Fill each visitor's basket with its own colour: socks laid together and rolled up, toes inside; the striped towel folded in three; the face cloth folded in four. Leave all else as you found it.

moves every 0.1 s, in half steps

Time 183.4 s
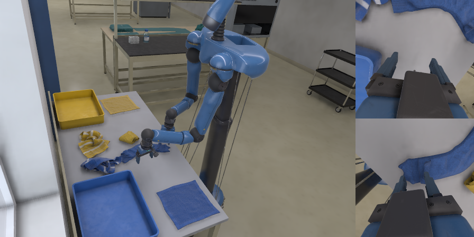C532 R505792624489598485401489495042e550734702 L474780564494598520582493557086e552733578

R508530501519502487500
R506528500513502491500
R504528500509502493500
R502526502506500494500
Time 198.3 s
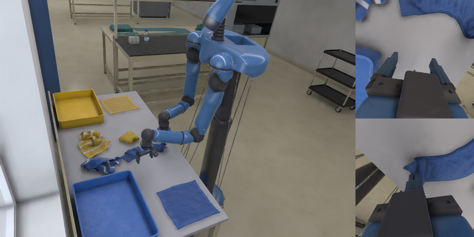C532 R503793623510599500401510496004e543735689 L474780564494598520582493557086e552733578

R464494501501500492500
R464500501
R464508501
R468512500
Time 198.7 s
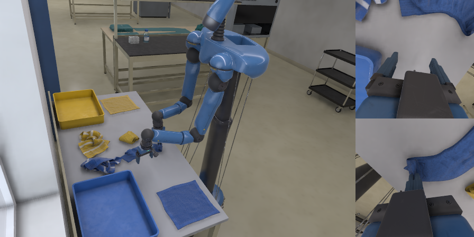C532 R495793623514599500401514496004e539735684 L474780564494598520582493557086e552733578

R472514500
R482516501500500502500
R490516499500500504500
R496516500500500506500
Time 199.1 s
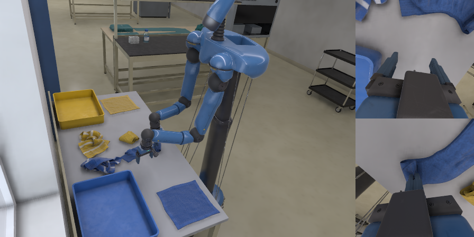C532 R491796623512599500401512496004e537735682 L474780564494598520582493557086e552733578

R498514500499500508500
R498512502499500508500
R498510500500500506500
R500506500
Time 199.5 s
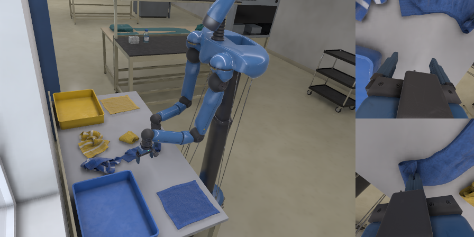C532 R490799623507600500400507496004e538735683 L474780564494598520582493557086e552733578

hold
hold
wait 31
R500502500500500504500
R500504500500500506510
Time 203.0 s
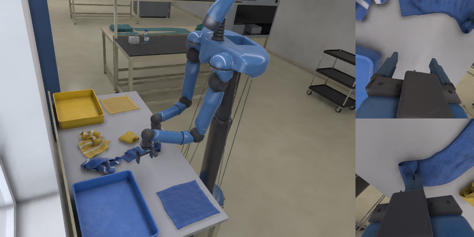C532 R490799623506600500400506496004e539735684 L474780564494598520582493557086e552733578

R500504500500500506504
R498502500500500506509
R496500500500500506500
R494500500500500506506
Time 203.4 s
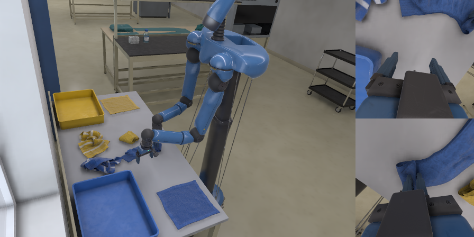C532 R490800623502600500400502496014e540735685 L474780564494598520582493557086e552733578

R494500500
R494500500500500502522
R492500499
R492500499500500500507
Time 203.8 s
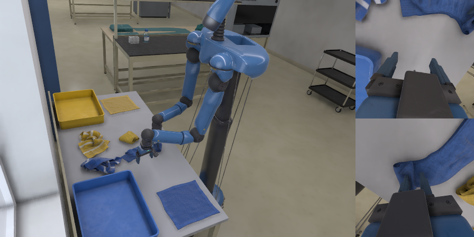C532 R489800623500600500400500496028e539735685 L474780564494598520582493557086e552733578

R492500499
R492502499500500500507
R490500501
R488500501500500500507
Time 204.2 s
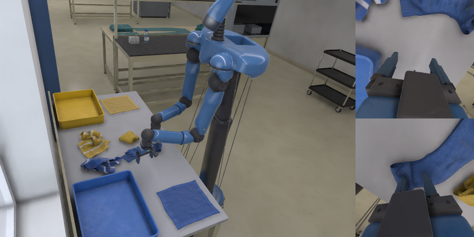C532 R487800623500600500400500496042e539735684 L474780564494598520582493557086e552733578

R486500499
R484498499500500500504
R482498499
R482498499
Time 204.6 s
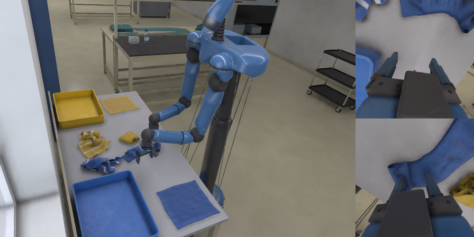C532 R483799623500600500400500496052e537735682 L474780564494598520582493557086e552733578

R482500501
R484500501500500502504
R488498499
R490500499
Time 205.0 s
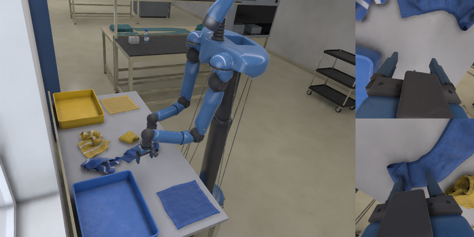C532 R480799623500600500400500496057e535734681 L474780564494598520582493557086e552733578

R494500500
hold
hold
hold
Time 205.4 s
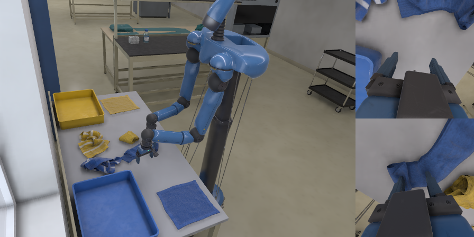C532 R479799623500600500400500496057e535734680 L474780564494598520582493557086e552733578

hold
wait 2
R502500500500500504500
R506498500499500508500
R510496501501500514500
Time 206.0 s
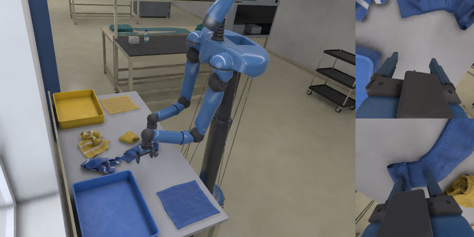C532 R479799623498600499400498496056e536735681 L474780564494598520582493557086e552733578

R512496501501500516500
R514498501497500516500
R514500501495500512500
R518500501493500510500
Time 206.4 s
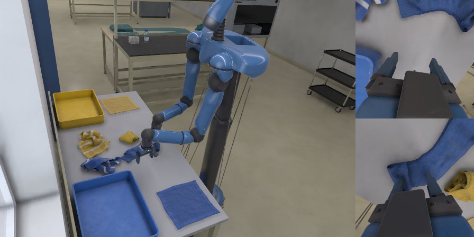C532 R482798623486599498401486496056e541735686 L474780564494598520582493557086e552733578

R520500501494498506500
R518500499492498505500
R514500499492498505500
R510498501492498505500
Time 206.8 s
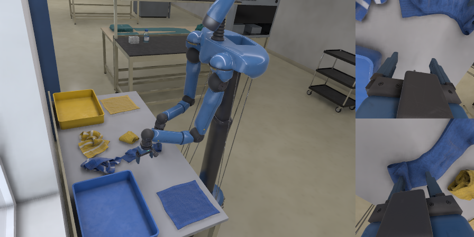C532 R486798623482598493402481496056e545735692 L474780564494598520582493557086e552733578

R504494500492500505500
R500488500494500506500
R500482500494498506507
R502478500493498508500
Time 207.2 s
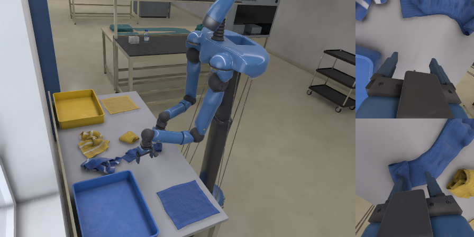C532 R486795623477596487403477496056e548735695 L474780564494598520582493557086e552733578

R506476500495498510515
R518472501495498512500
R526472502495498512504
R526476502495500510500
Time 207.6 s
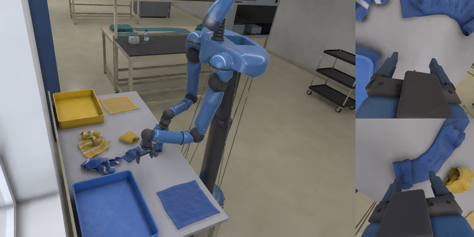C532 R490790623470594483405468496076e551734701 L474780564494598520582493557086e552733578

R522480500498500506500
R512488499
hold
R500500500500500500500
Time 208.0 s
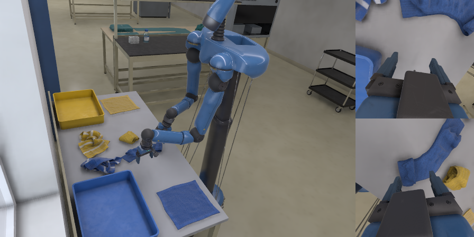C532 R493787623467593481406466496076e551733704 L474780564494598520582493557086e552733578

hold
R500502500498500500504
R502510500496500500500
R504520500494498500511
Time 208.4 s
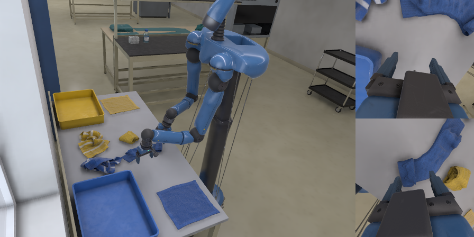C532 R493787623467592481406466496076e552733705 L474780564494598520582493557086e552733578

R502528498492498497500
R500532498492498497500
R498532500
R496528500498500500495
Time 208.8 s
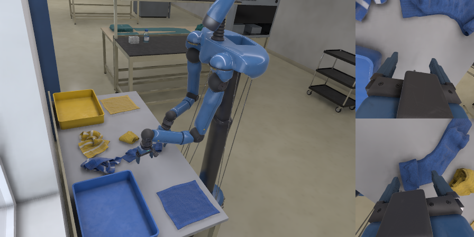C532 R493795623469592475406467497087e553733705 L474780564494598520582493557086e552733578

R496520500
R498512500500500500484
R500506500
R500504500500500500480
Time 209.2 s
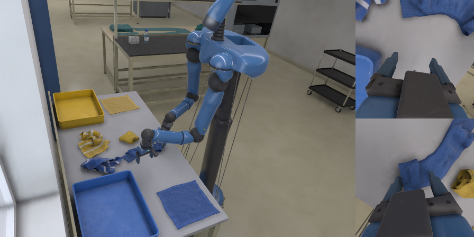C532 R492798623469592475406467497071e553733705 L474780564494598520582493557086e552733578

R500504500
R500502500500500500489
R500502500
R500504500500500500489
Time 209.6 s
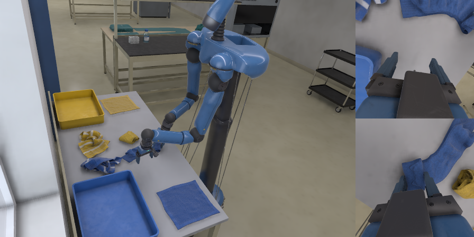C532 R492799623469592475406467497049e553733705 L474780564494598520582493557086e552733578

R500504500
R500504500500500500490
R500504500
R500504500500500500497
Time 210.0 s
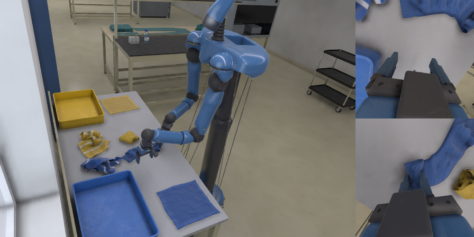C532 R492800623469592475406467497028e553733704 L474780564494598520582493557086e552733578

hold
hold
R500500500500500500496
hold
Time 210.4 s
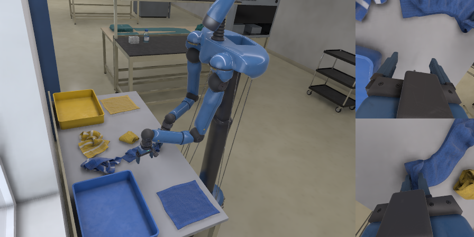C532 R492800623469592475406467497021e553733704 L474780564494598520582493557086e552733578

hold
R500502500
hold
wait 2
R500500500500500498497
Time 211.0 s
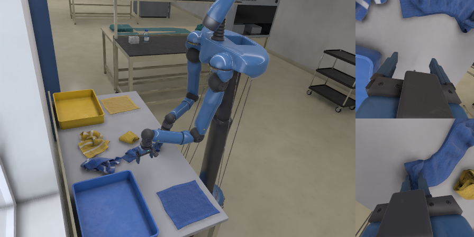C532 R492800623469592475406467497021e553733704 L474780564494598520582493557086e552733578

R500498500500500496504
R500496500498500494500
R500496500499500490500
R500492500501500482510
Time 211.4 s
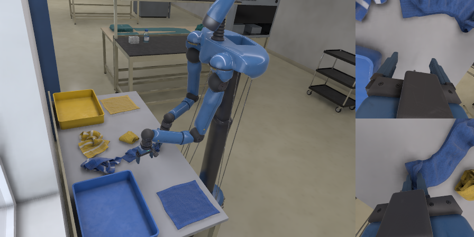C532 R492800623473593475404472497016e553733703 L474780564494598520582493557086e552733578

R500486500502500474500
R500480500502500470500
R500478500500500470500
R500482500500500470490
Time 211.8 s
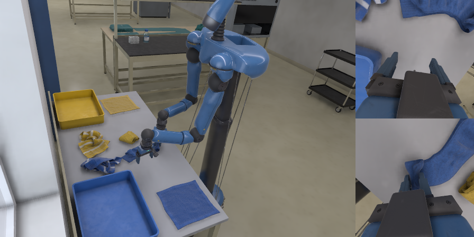C532 R492796623493597475400492497026e550734697 L474780564494598520582493557086e552733578

R498486500502500470490
R498490500502500470500
R500494500500500470500
R500496500500500470500
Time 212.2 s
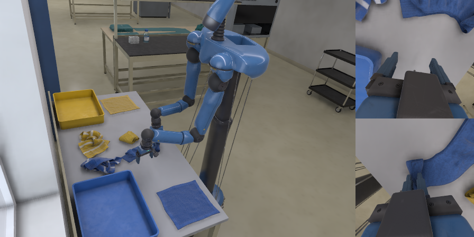C532 R492794623516596476401515497016e544735689 L474780564494598520582493557086e552733578

R500496500502500470500
R498494500502500470500
R498494500500500470500
R498496500500500470500
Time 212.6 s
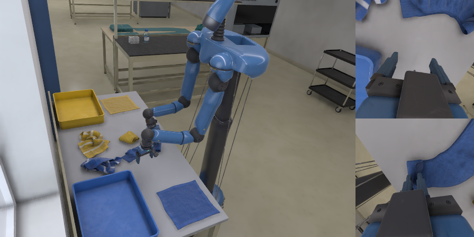C532 R492793623537590477407538497016e535735683 L474780564494598520582493557086e552733578

R500496500502500470500
R498494500502500472500
R498494500500498472500
R498494500500500470500
